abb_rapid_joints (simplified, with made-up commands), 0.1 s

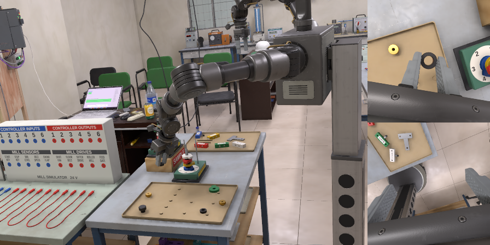R joints -27 140 34 100 -77 41 131, 469 -425 488, 0 0 -100, 0 -100 0, 110. L joints 94 53 -124 99 -34 -13 -70, 587 368 136, 41 -16 -90, -36 -93 -1, 24. Torso joints 832. Base. Camera -280 1692 746, 47 -84 -27, -88 -45 -12
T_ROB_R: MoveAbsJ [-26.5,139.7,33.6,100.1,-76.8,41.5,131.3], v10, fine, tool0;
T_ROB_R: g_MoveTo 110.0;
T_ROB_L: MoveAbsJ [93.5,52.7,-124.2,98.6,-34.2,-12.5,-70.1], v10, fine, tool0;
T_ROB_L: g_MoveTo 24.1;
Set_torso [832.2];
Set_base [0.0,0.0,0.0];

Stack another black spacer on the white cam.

T_ROB_L: MoveAbsJ [96.4,50.9,-122.7,103.7,-37.1,-11.1,-72.2], v400, fine, tool0;
T_ROB_L: g_MoveTo 9.4;
